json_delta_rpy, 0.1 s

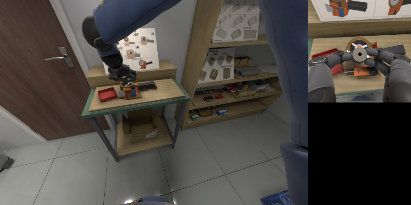R 733 217 128, 65 10 -75, 15 -99 0, 26, tips 0 -26 158, 15 23 159, -15 23 160. Base. Camera 140 2 452, 75 3 -66, 4 -100 0

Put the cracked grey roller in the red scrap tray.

{"arm": {"position": {"x": -4.2, "y": 22.1, "z": 3.4}, "rotation": {"roll": 0.1, "pitch": -0.4, "yaw": -1.7}, "grip": 0.08, "middle": {"middle_x": 0.0, "middle_y": -1.3, "middle_z": -1.7}}}
